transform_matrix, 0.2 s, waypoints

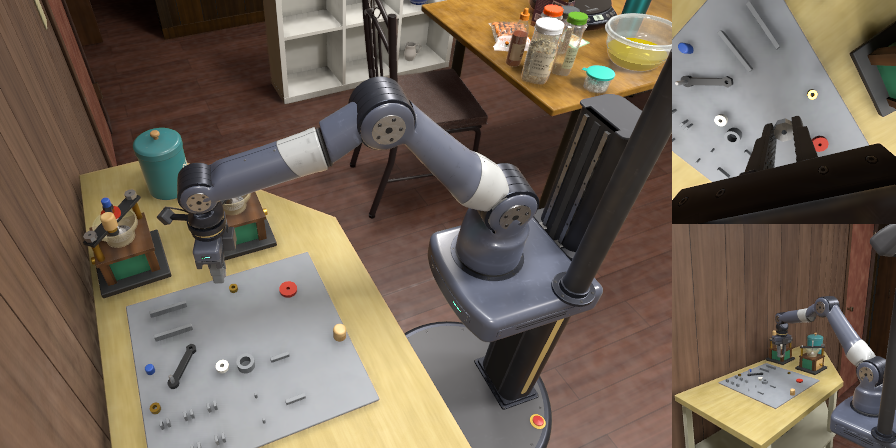R 650 -75 142, 0 1 -100, -29 -96 -1, 22. Base. Camera 645 656 977, -22 -67 -71, -95 33 -1
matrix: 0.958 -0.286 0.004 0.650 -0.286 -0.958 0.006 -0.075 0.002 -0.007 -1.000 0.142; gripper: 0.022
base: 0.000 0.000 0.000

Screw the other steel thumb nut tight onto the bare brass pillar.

matrix: 0.963 -0.270 0.006 0.643 -0.270 -0.963 -0.001 -0.131 0.006 -0.001 -1.000 0.167; gripper: 0.000
